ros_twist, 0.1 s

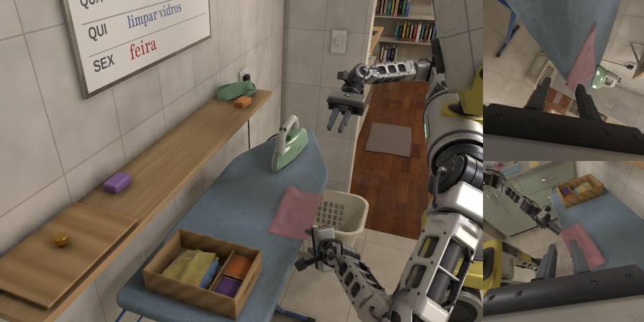R 339 -190 1132, 20 82 -54, 97 -23 0, 24. L 351 58 883, 48 -73 -48, 26 -41 88, 44. Base. Camera 236 941 1653, 30 -81 -50, -94 -33 -2

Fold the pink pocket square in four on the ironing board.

right_twist: {linear: {x: 0.000, y: 0.000, z: 0.000}, angular: {x: 0.00, y: 0.00, z: 0.00}}
right_gripper: {position: 0.024}
left_twist: {linear: {x: 0.032, y: -0.056, z: 0.001}, angular: {x: -0.04, y: -0.01, z: -0.06}}
left_gripper: {position: 0.044}
cmd_vel: {linear: {x: 0.000, y: 0.000}, angular: {z: 0.00}}
